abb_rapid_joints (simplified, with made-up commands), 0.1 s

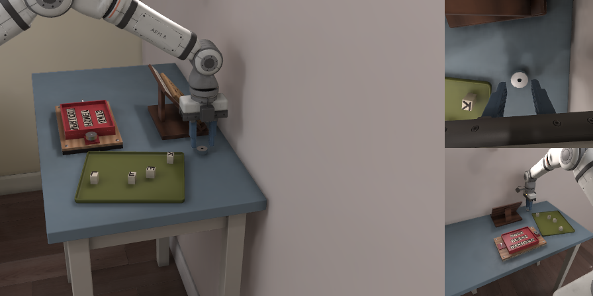R joints 2 51 71 0 58 -90, 727 -20 897, 0 0 -100, 100 -3 0, 36. Torso joints 496. Base. Camera 368 -1226 1596, 28 82 -49, 95 -30 5
MoveAbsJ [1.8,51.1,71.3,0.1,57.6,-90.4], v10, fine, tool0;
g_MoveTo 35.8;
Set_torso [495.9];
Set_base [0.0,0.0,0.0];

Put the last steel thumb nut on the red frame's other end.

MoveAbsJ [1.4,51.6,71.0,0.1,57.5,-90.5], v30, fine, tool0;
Set_base [-0.1,0.0,0.0];
